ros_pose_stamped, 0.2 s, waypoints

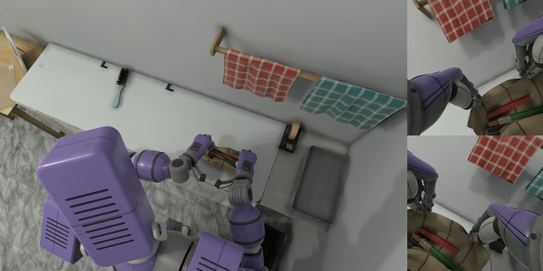R 450 -140 933, 37 15 -92, 93 0 38, 0, tips 14 40 125, 20 52 126, 4 50 125, -12 47 122. L 449 -1 932, 38 -16 -91, -92 -1 -38, 0, tips 14 -40 125, 21 -51 126, 4 -50 125, -12 -47 122. Base. Camera 144 -190 1965, 30 21 -93, 39 -92 -8
right_pose: {position: {x: 0.4497, y: -0.1404, z: 0.9325}, orientation: {x: 0.680, y: 0.704, z: 0.187, w: 0.083}}
right_gripper: {position: 0.0000}
right_thumb: {thumb_x: 0.0144, thumb_y: 0.0403, thumb_z: 0.1253}
right_index: {index_x: 0.0202, index_y: 0.0517, index_z: 0.1260}
right_middle: {middle_x: 0.0043, middle_y: 0.0500, middle_z: 0.1248}
right_ring: {ring_x: -0.0124, ring_y: 0.0472, ring_z: 0.1216}
left_pose: {position: {x: 0.4494, y: -0.0015, z: 0.9322}, orientation: {x: -0.684, y: 0.699, z: -0.192, w: 0.082}}
left_gripper: {position: 0.0000}
left_thumb: {thumb_x: 0.0143, thumb_y: -0.0398, thumb_z: 0.1252}
left_index: {index_x: 0.0215, index_y: -0.0512, index_z: 0.1260}
left_middle: {middle_x: 0.0040, middle_y: -0.0502, middle_z: 0.1250}
left_ring: {ring_x: -0.0124, ring_y: -0.0466, ring_z: 0.1220}
base: {forward: 0.0000, left: 0.0000, turn_left: 0.000}

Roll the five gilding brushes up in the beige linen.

right_pose: {position: {x: 0.4403, y: -0.1417, z: 0.9398}, orientation: {x: 0.680, y: 0.699, z: 0.201, w: 0.093}}
right_gripper: {position: 0.0005}
right_thumb: {thumb_x: 0.0170, thumb_y: 0.0609, thumb_z: 0.1174}
right_index: {index_x: 0.0196, index_y: 0.0393, index_z: 0.1209}
right_middle: {middle_x: 0.0046, middle_y: 0.0462, middle_z: 0.1230}
right_ring: {ring_x: -0.0124, ring_y: 0.0471, ring_z: 0.1216}
left_pose: {position: {x: 0.4419, y: -0.0025, z: 0.9404}, orientation: {x: -0.674, y: 0.704, z: -0.205, w: 0.093}}
left_gripper: {position: 0.0002}
left_thumb: {thumb_x: 0.0154, thumb_y: -0.0508, thumb_z: 0.1218}
left_index: {index_x: 0.0205, index_y: -0.0445, index_z: 0.1239}
left_middle: {middle_x: 0.0038, middle_y: -0.0479, middle_z: 0.1238}
left_ring: {ring_x: -0.0125, ring_y: -0.0467, ring_z: 0.1220}
